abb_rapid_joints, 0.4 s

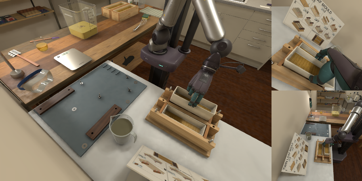R joints -64 18 -4 105 -45 45 88, 372 370 151, 1 -1 -100, 100 4 1, 59, tips 15 8 125, 24 82 126, 7 82 125, -10 43 56, -22 42 51. Torso joints 663. Base. Camera 848 344 625, -55 -35 -76, -59 81 5
MoveAbsJ [-64.1,18.4,-3.9,105.0,-45.3,45.4,88.0], vmax, fine, tool0;
g_MoveTo 59.1;
Set_thumb [15.2,8.2,124.7];
Set_index [24.0,82.1,125.8];
Set_middle [6.6,82.4,125.3];
Set_ring [-9.8,43.0,55.7];
Set_little [-21.9,41.9,50.5];
Set_torso [662.5];
Set_base [0.0,0.0,0.0];

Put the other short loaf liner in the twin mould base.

MoveAbsJ [-64.3,19.1,-4.2,105.7,-46.2,44.3,89.3], vmax, fine, tool0;
g_MoveTo 44.6;
Set_thumb [16.0,19.0,123.7];
Set_index [23.5,76.5,125.5];
Set_middle [6.5,77.3,124.3];
Set_ring [-9.9,42.4,56.0];
Set_little [-21.2,41.1,51.2];
